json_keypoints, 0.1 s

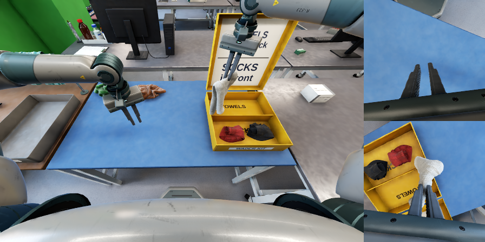R 618 -210 316, 0 0 -100, 53 85 0, 9. L 458 214 191, 0 0 -100, -49 87 0, 20. Base. Head 0 54. Camera 129 0 651, 58 0 -81, 0 -100 0
{"right": {"points": [617.7, -210.4, 435.5, 610.5, -222.3, 315.5, 625.7, -197.8, 315.6]}, "left": {"points": [457.4, 213.9, 311.4, 447.8, 231.3, 191.4, 467.4, 196.6, 191.4]}, "base": [0.0, 0.0, 0.000], "head": [0.000, 0.949]}

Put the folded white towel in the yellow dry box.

{"right": {"points": [635.8, -257.7, 436.6, 630.6, -268.8, 316.6, 641.5, -245.6, 316.7]}, "left": {"points": [457.5, 213.9, 311.5, 447.9, 231.3, 191.5, 467.6, 196.6, 191.5]}, "base": [0.0, 0.2, 0.000]}
